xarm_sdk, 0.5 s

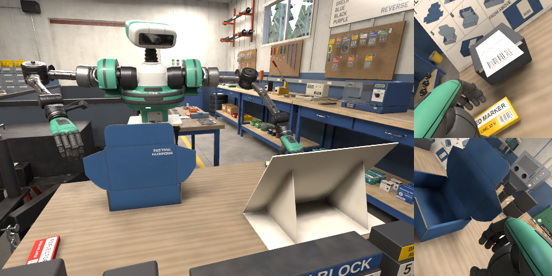R 426 -279 967, 13 9 -99, 83 54 16, 39, tips 15 20 124, 21 74 125, 4 74 125, -13 74 122, -28 77 109. L 433 564 841, 0 -1 -100, -99 -15 1, 59, tips 15 -10 124, 21 -83 125, 4 -85 125, -12 -84 121, -27 -86 109. Base. Camera 1259 -1 1252, -93 22 -29, 23 97 0
right.set_servo_cartesian([426.3, -278.9, 967.1, 171.0, -0.5, 123.0])
right.set_gripper_position(349)
right.move_thumb(14.7, 19.6, 124.5)
right.move_index(20.6, 73.9, 124.9)
right.move_middle(4.1, 74.0, 125.1)
right.move_ring(-12.5, 74.3, 122.0)
right.move_little(-27.9, 76.8, 109.1)
left.set_servo_cartesian([433.2, 564.0, 841.3, 179.7, -0.4, -81.3])
left.set_gripper_position(523)
left.move_thumb(14.8, -10.1, 124.4)
left.move_index(21.3, -83.1, 125.3)
left.move_middle(4.1, -85.2, 125.3)
left.move_ring(-12.4, -83.7, 121.2)
left.move_little(-27.1, -85.9, 108.9)
base.move(0.0, 0.0, 0.0)

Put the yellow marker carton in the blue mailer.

right.set_servo_cartesian([426.1, -279.2, 967.1, 171.0, -0.5, 123.0])
right.move_thumb(14.8, 19.9, 124.5)
right.move_index(20.6, 73.5, 124.9)
right.move_middle(4.1, 73.6, 125.1)
right.move_ring(-12.5, 74.4, 121.9)
right.move_little(-27.9, 76.4, 109.1)
left.set_servo_cartesian([433.4, 563.9, 819.0, 179.8, -0.2, -81.3])
left.set_gripper_position(512)
left.move_index(21.3, -82.9, 125.3)
left.move_middle(4.1, -83.9, 125.3)
left.move_ring(-12.5, -83.4, 121.2)
left.move_little(-27.2, -85.9, 108.9)
